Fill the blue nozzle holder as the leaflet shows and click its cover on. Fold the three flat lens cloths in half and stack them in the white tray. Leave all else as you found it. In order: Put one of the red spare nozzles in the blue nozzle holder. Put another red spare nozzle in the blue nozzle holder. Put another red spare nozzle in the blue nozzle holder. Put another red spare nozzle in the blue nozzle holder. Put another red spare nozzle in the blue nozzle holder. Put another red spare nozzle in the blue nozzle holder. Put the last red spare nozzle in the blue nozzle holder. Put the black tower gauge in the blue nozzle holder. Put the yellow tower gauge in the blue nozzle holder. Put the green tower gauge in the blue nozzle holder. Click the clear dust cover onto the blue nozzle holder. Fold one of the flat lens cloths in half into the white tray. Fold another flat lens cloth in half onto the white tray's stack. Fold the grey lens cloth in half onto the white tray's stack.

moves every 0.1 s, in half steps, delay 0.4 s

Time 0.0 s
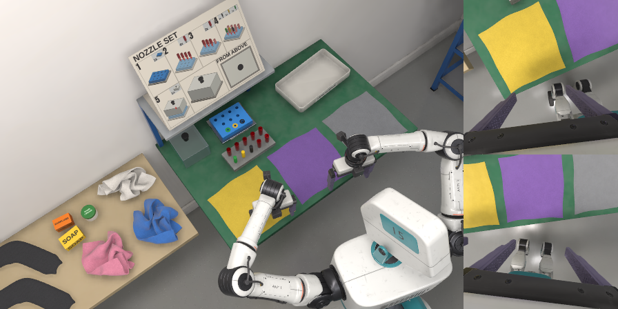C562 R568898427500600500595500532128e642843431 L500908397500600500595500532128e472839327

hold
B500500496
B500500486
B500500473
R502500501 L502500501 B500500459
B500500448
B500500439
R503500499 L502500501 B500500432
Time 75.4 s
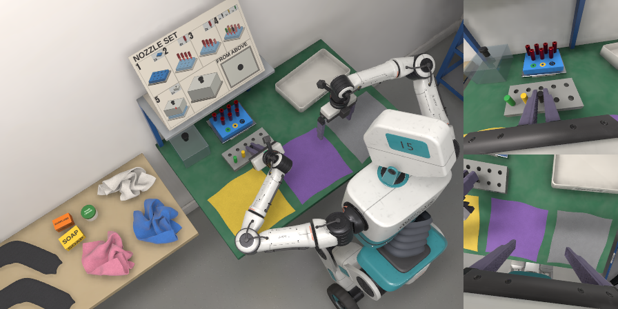C562 R561898484500600500581500559128e631843509 L479926482455564562581500559014e478898374

hold
L500494500
L500488500
L500480500
L500474500
L501466502e499480508
L499464506
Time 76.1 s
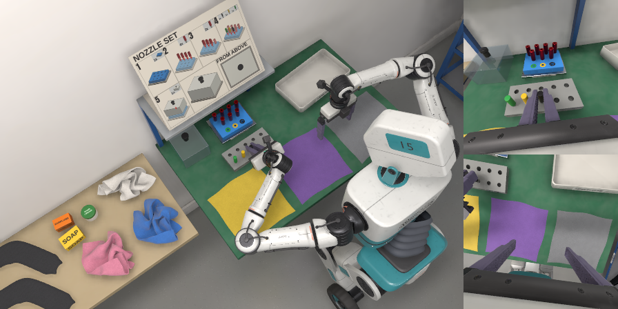C562 R561898484500600500581500559128e631843509 L479925482455564562581500559014e478898374

L493466525
L487472547
L483484567
L479494580
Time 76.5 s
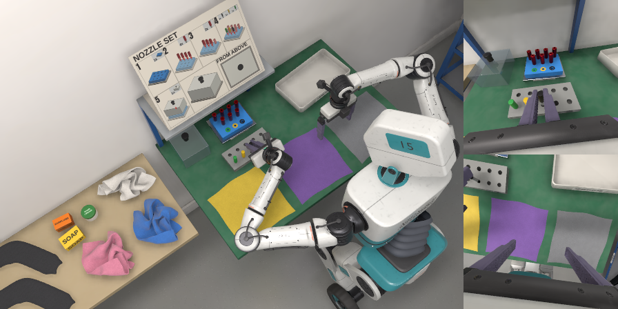C562 R561898483500600500581500559128e631843509 L479918482455564562581500559014e477894375

L477498584
L479500583
L480502577e512494561
L482504570
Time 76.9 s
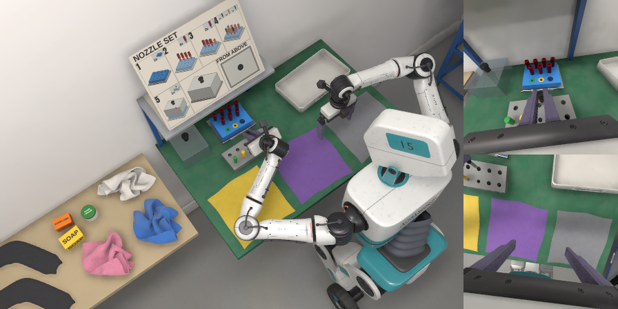C562 R561898484500600500581500559128e631843509 L475915496455565562581500559014e478894388

L485510553
L491518534
L495514516
hold
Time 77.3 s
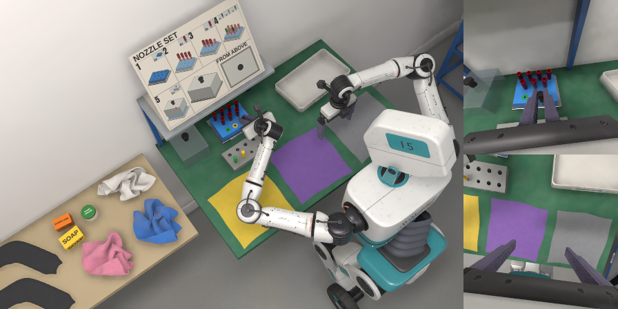C562 R561898484500600500581500559128e631843509 L471915511455565562581500559014e480893399

hold
hold
L500504500
L500508500
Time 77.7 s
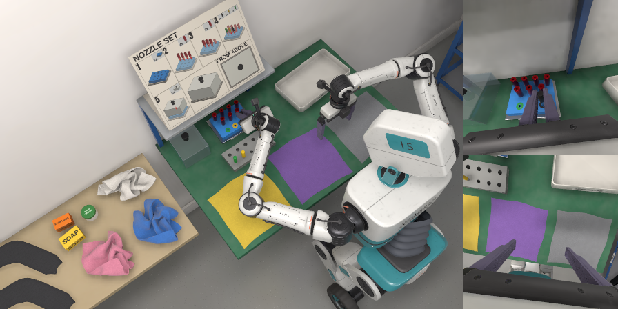C562 R561898484500600500581500559128e631843509 L469917518455564562581500559014e482894406

L502510499
L502512499
L500514500
L500518500
L500518500
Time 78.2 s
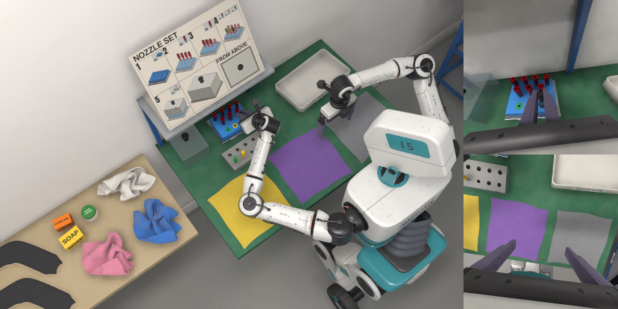C562 R561898484500600500581500559128e631843509 L469919518455564562581500559014e482895405

L500518500
L500514500
L500512500
hold
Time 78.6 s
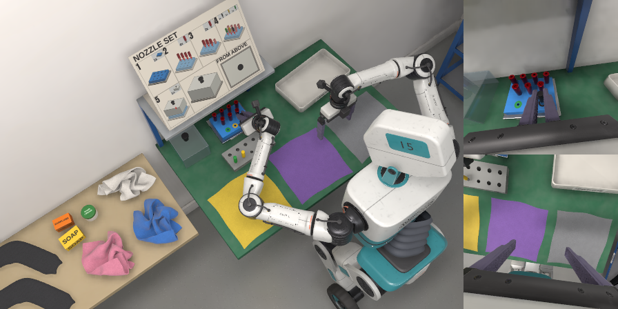C562 R561898484500600500581500559128e631843509 L470921517455564562581500559014e482896405

hold
hold
L500502500499500498510
L500500500
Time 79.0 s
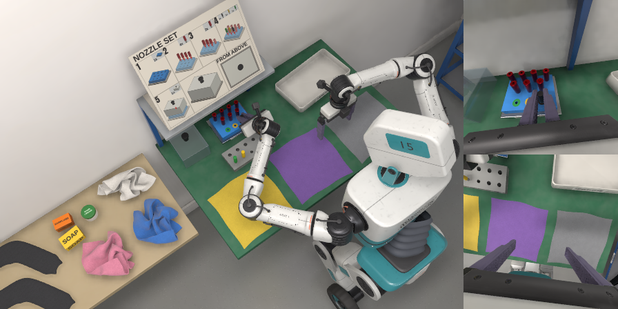C562 R561898484500600500581500559128e631843509 L470925518455564562581500559014e482898405

hold
hold
hold
L500498500
L502492499
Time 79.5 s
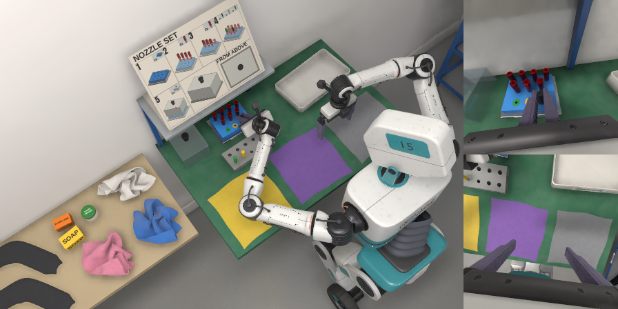C562 R561898484500600500581500559128e631843509 L470925518455564562581500559014e482898405

L504484495
L505476494
L506472491
L507470490
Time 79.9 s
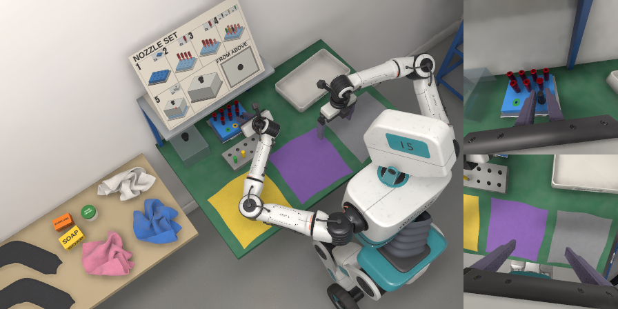C562 R561898484500600500581500559128e631843509 L470924517455565562581500559024e482898405

L507474490
L505486494
L500494497
L500498500
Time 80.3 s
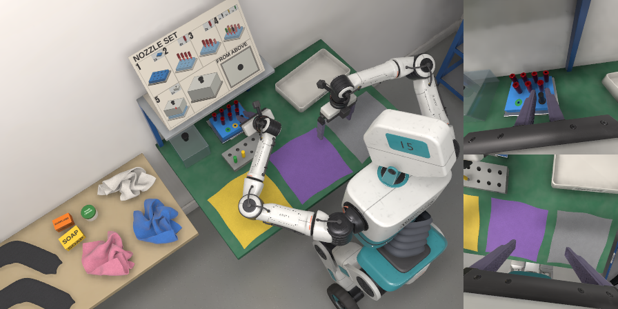C562 R561898484500600500581500559128e631843509 L471919516455564562581500559024e481896404

hold
L499500498
L499500486
L497500470
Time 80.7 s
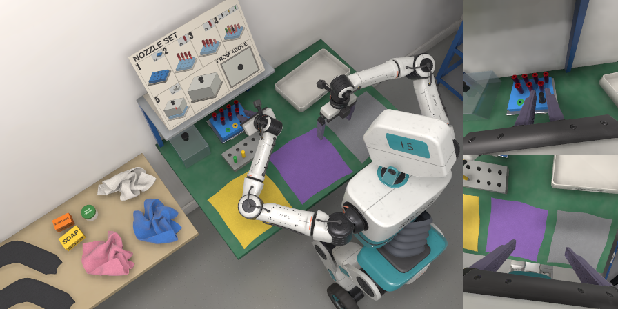C562 R561898484500600500581500559128e631843509 L472916515455564562581500559024e481894404

L496500451e487496452
L495500436
L495500426
L493500423
L493500420
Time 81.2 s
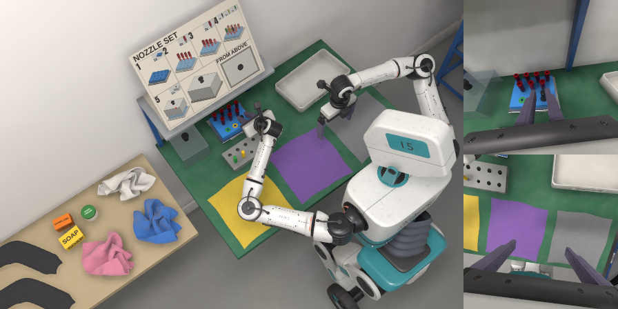C562 R561898484500600500581500559128e631843509 L471916510455564562581500559024e479894398

L495498422
L497502428
L498504437
L503512453
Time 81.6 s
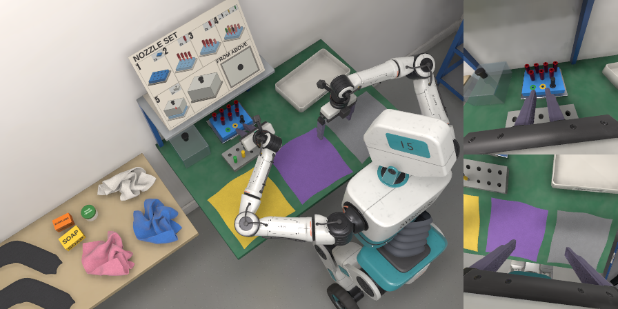C562 R561898484500600500581500559128e631843509 L470916496455564562581500559024e477894386

L509520471
L508528487
L502532496
L500530500
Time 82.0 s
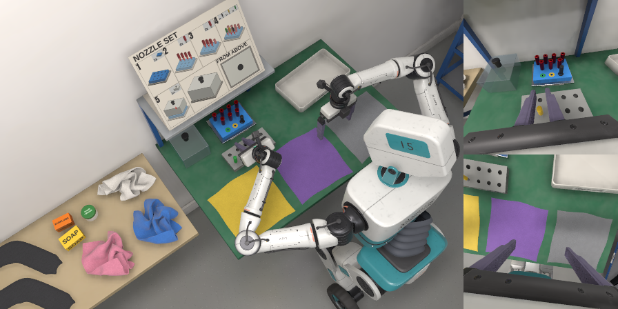C562 R561898484500600500581500559128e631843509 L469916479455564562581500559024e478894367

L500526500
L500518500
L500512500
hold
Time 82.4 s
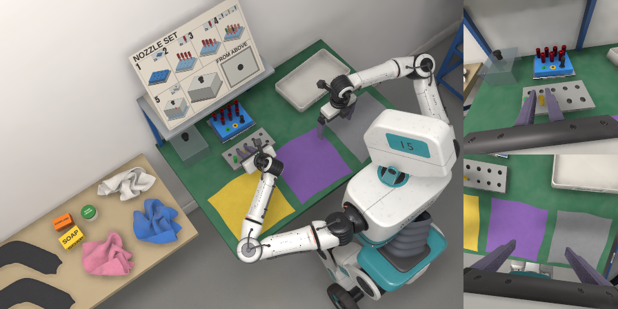C562 R561898484500600500581500559128e631843509 L471922476455564562581500559024e479895364

L500502500
hold
hold
L500500500500500500493
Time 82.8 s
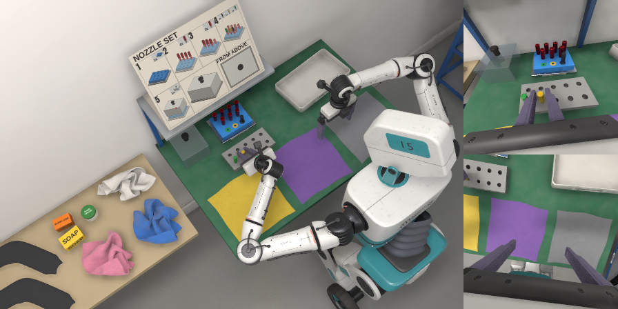C562 R561898484500600500581500559128e631843509 L471926476455564562581500559024e479896364

hold
hold
L500500500500500500493
hold
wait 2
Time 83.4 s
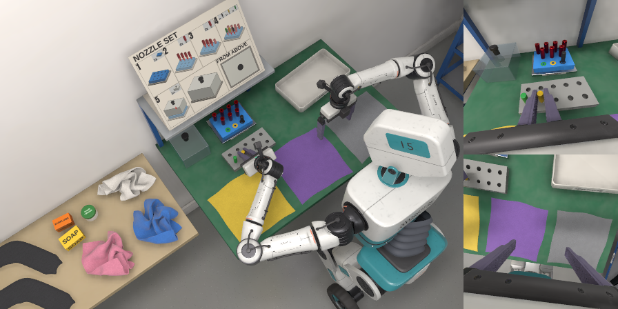C562 R561898484500600500581500559128e631843509 L471926476455564562581500559017e479896364

L500500500500500500495
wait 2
L500494500
L500488500
L500480500
L500474500e498486504
L500468503
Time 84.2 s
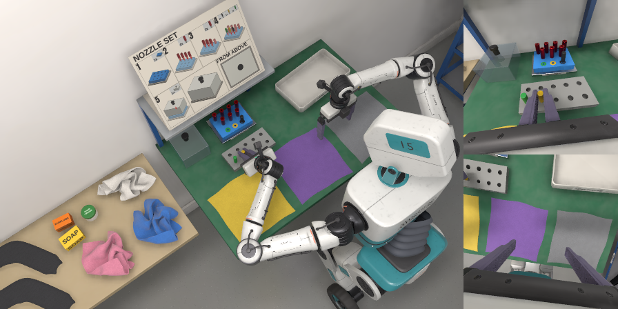C562 R561898484500600500581500559128e631843509 L471926476455564562581500559014e479896364

L499464506
L495466526
L487472549
L484484569
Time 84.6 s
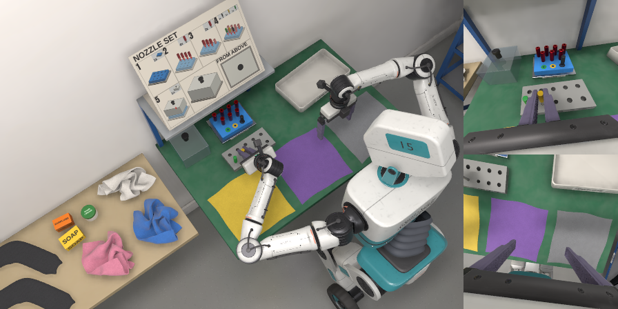C562 R561898484500600500581500559128e631844509 L471920476455564562581500559014e478894365

L479494580501500502500
L478498585
L478500585
L482502580e508498568
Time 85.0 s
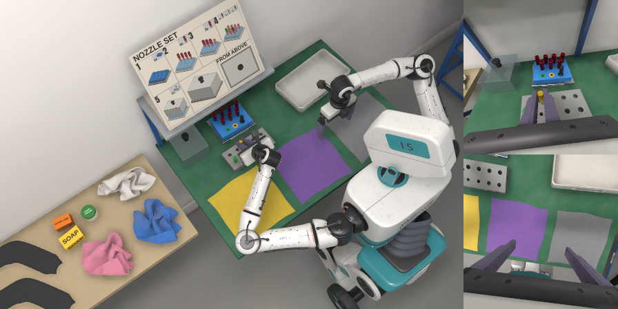C562 R561898484500600500581500559128e631843509 L469915484455565562581499559014e477893372

L483506572e511498562
L488512554e509504543
L492518536e506506525
L495514516
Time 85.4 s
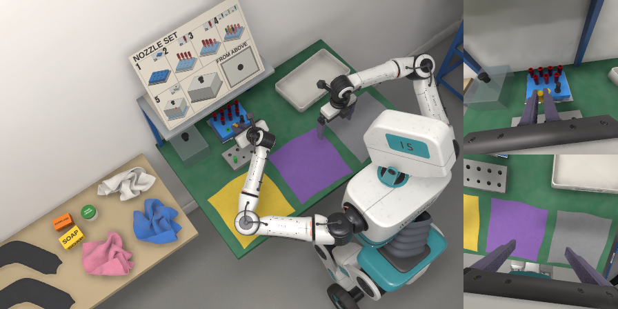C562 R561898484500600500581500559128e631843509 L464915504455565562581500559014e478894393

hold
hold
hold
L500502500
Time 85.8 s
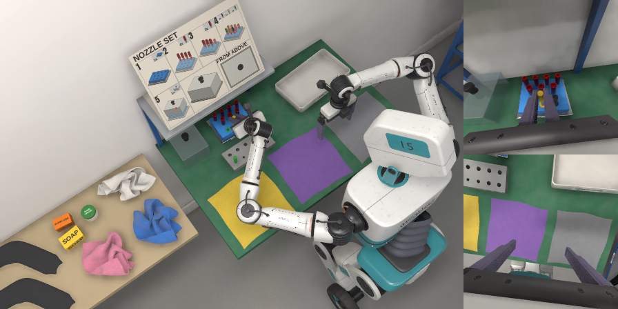C562 R561898484500600500581500559128e631843509 L462917513455564562581500559014e480894399

L499506498
L499510498
L500512500
L500514500
L500518500
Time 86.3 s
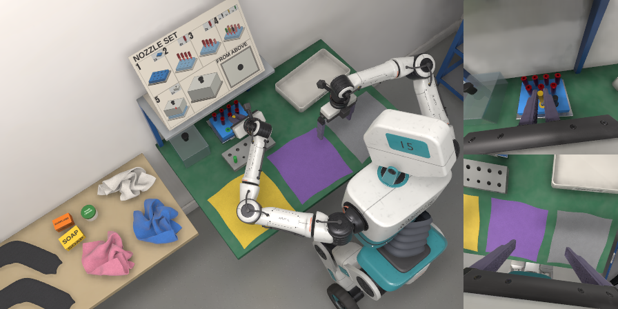C562 R561898484500600500581500559128e631843509 L462918513455564562581500559014e480895400

L500520500
L500520500
L500516500
L500510500
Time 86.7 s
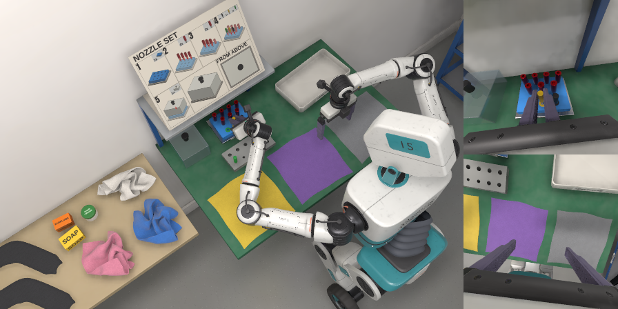C562 R561898484500600500581500559128e631843509 L462921513455564562581500559014e480896399

L500506500
hold
L500504500
hold
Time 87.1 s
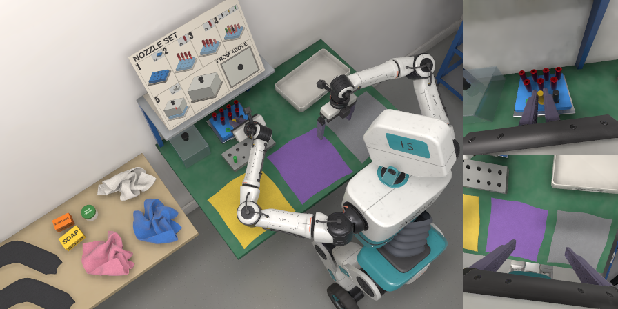C562 R561898484500600500581500559128e631843509 L462924513455564562581500559014e480898399

hold
L500502500497500500510
hold
L500502500500500500500
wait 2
L500496500
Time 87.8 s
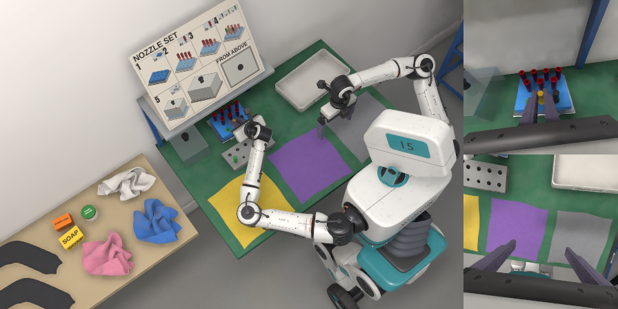C562 R561898484500600500581500559128e631843509 L462924513455564562581500559014e480898399

L502490499
L504484495
L505476494
L506472491
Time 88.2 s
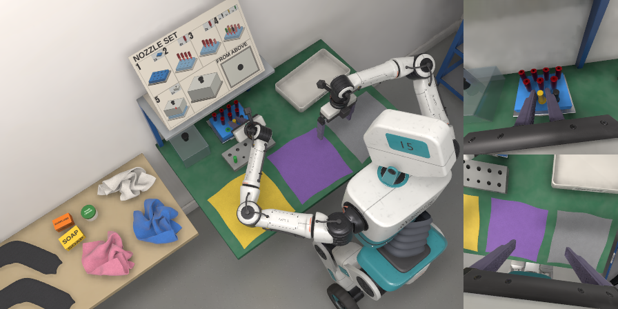C562 R561898484500600500581500559128e631843509 L462925512455564562581500559024e480898399

L507472490
L507474490
L505482494
hold
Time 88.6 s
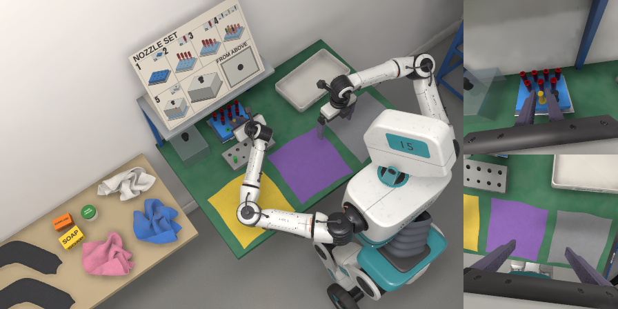C562 R561898484500600500581500559128e631843509 L463921511455564562581500559024e479896398

hold
hold
L498502484
L496500468
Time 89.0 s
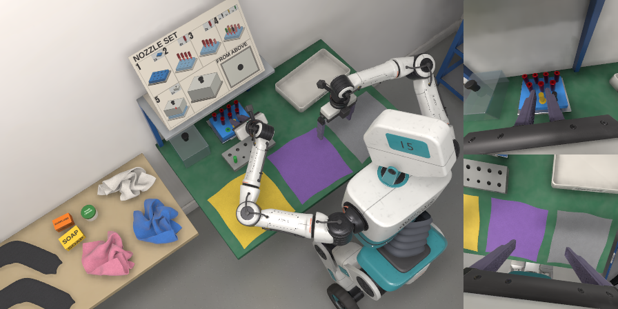C562 R561898484500600500581500559128e631843509 L464916510455564562581500559024e479895398

L495500449
L495500436
L493498426e494494428
L492498422e497490418
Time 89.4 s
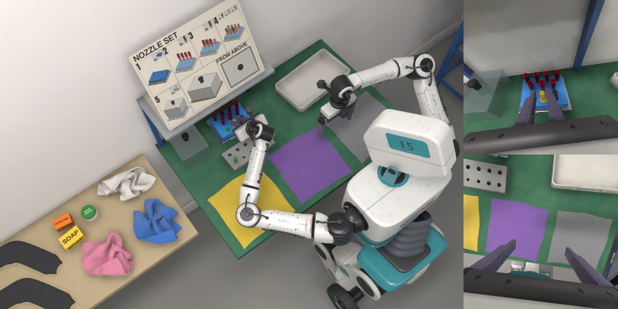C562 R561898484500600500581500559128e631843509 L464916507455564562581500559024e479895396

L493500420
L493500420
L494500425
L499504434
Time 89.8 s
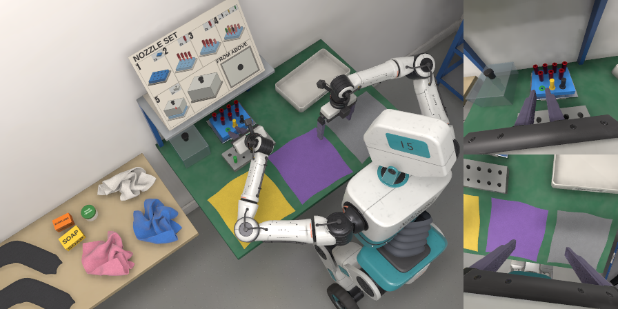C562 R561898484500600500581500559128e631843509 L462916491455564562581500559024e477894378

L504514452
L509520471
L506526488
L502530496
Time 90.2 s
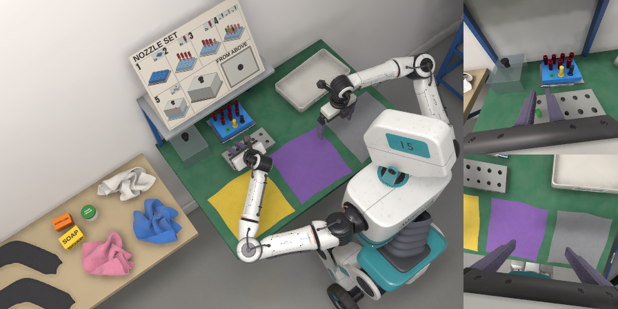C562 R561898483500600500581500559128e631843509 L461916476455564562581500559024e478893365

L500530500
L500526500
L500520500
L500514500
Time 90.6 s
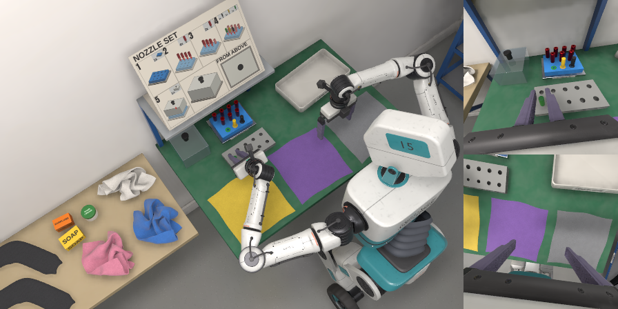C562 R561898484500600500581500559128e631843509 L462921471455564562581500559024e481893356

hold
hold
L500500500
hold
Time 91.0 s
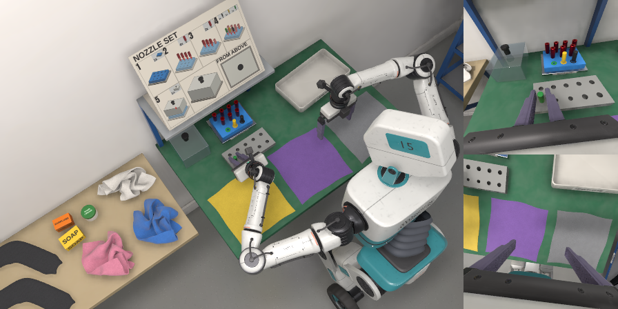C562 R561898484500600500581500559128e631843509 L462926470455564562581500559024e481894355

L500500500500500500493
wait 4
L500500500500500500493
hold
hold
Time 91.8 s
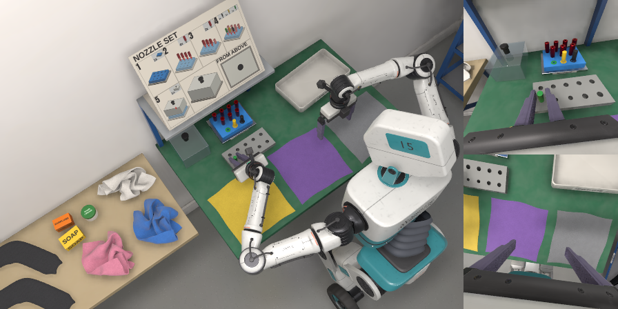C562 R561898484500600500581500559128e631843509 L463926471455564562581500559017e481894356

L500500500500500500495
L500500500500500500495
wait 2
L500494500
L500488500
L500480500
L500474500
L500470500
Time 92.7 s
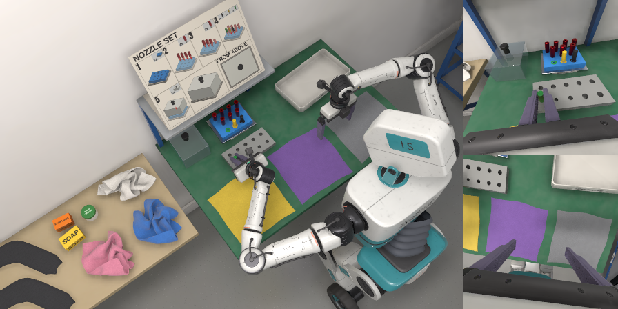C562 R561898484500600500581500559128e631843509 L463926471455564562581500559014e481894356

L500468503
L496466518
L492470536
L488482554e486498555
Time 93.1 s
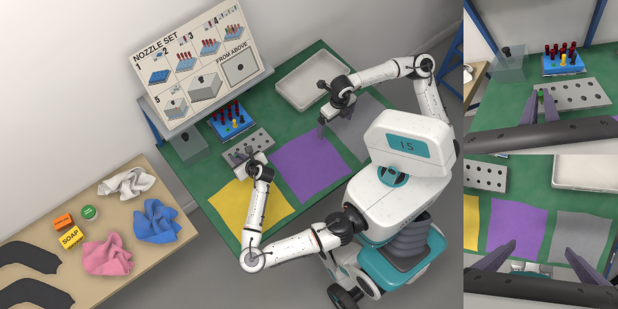C562 R561898484500600500581500559128e631843509 L463921471455564562581500559014e481893356

L484494566
L483498572
L485500571
L485500571
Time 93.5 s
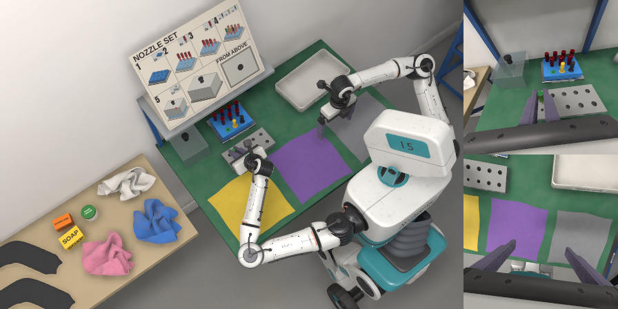C562 R561898484500600500581500559128e631843509 L461915476455565562581500559014e478893365

L485500571
L484502566
L486506558
L490512544
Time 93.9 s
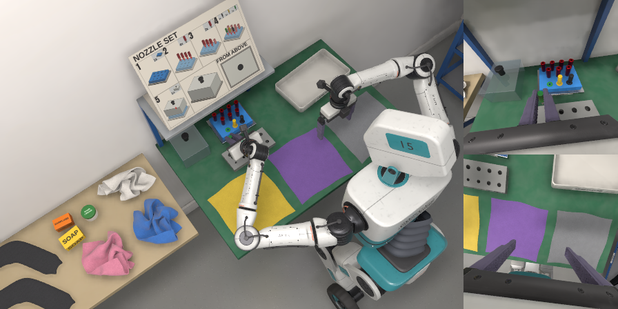C562 R561898484500600500581500559128e631843509 L458914489455565562581500559014e477894377

L494516529
L497512512
L500504503
L500500500
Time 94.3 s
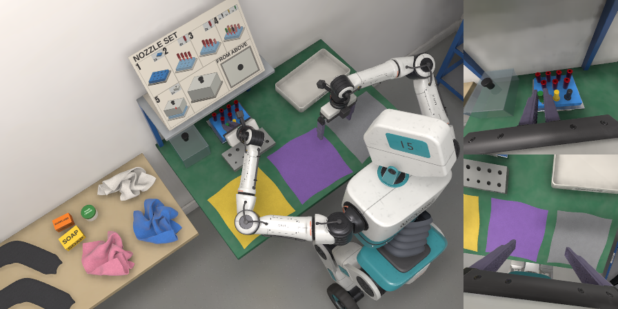C562 R561898484500600500581500559128e631843509 L455916505455565562581500559014e478895393

hold
hold
L500502500
L500506500
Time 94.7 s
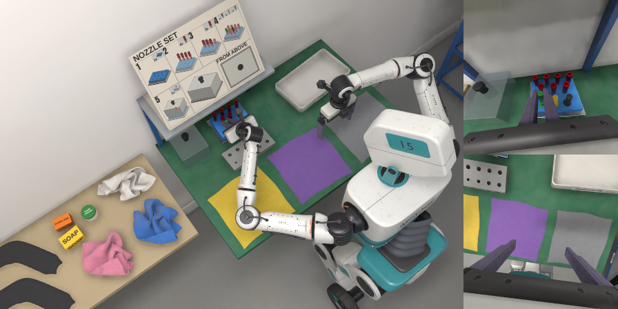C562 R561898484500600500581500559128e631843509 L454917508455564562581500559014e479896394

L500510500e499498496
L500512500
L500512500
L500520500
L500520500
L500518500
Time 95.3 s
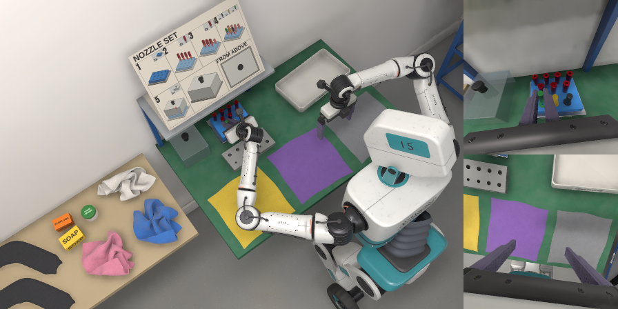C562 R561898484500600500581500559128e631843509 L454919508455564562581500559014e479896394

L500514500
L500512500
hold
hold
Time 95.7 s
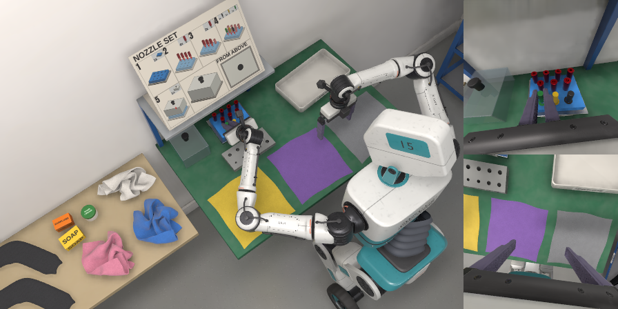C562 R561898484500600500581500559128e631843509 L454923508455564562581500559014e479897393

hold
L500502500500500500510
hold
L500500500
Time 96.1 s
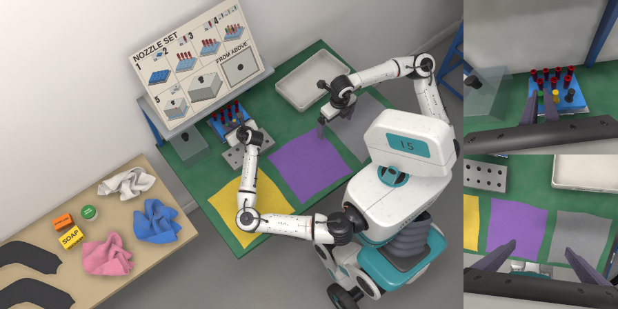C562 R561898484500600500581500559128e631843509 L454925508455564562581500559014e479898393

L500500500499500498500
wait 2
L502492499
L504484495
L504476492
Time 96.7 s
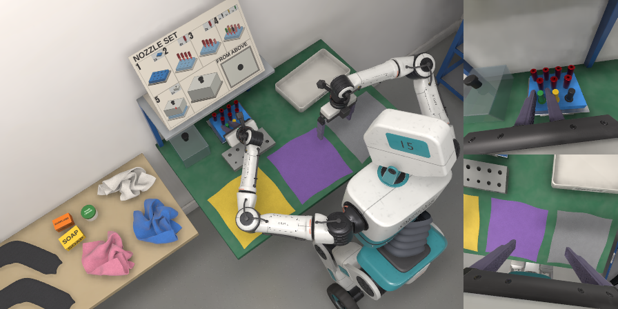C562 R561898484500600500581500559128e631843509 L454925508455564562581500559024e479898393

L506472491
L507472490
L507474490
L504482495
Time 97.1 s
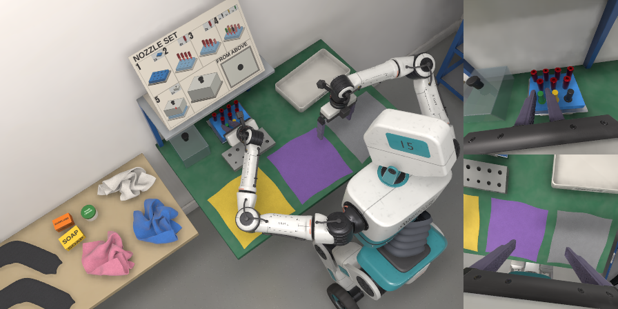C562 R561898484500600500581500559128e631843509 L455922507455564562581500559024e479897393

hold
hold
hold
L497498492501496502504
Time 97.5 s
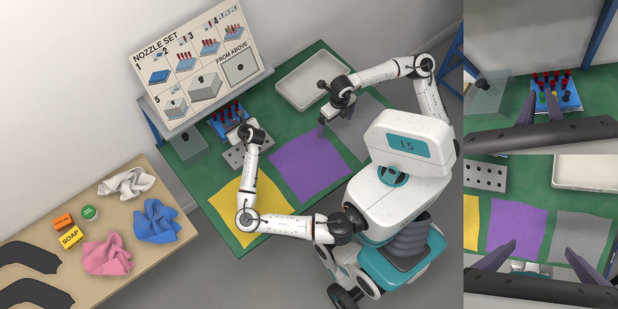C562 R561898484500600500581500559128e631843509 L456916505455564562581500559024e478895392

L492494486504490505510
L486488481506484505500
L483486477506482505518
L481484471508478507500
L479484468509476508504e498496491
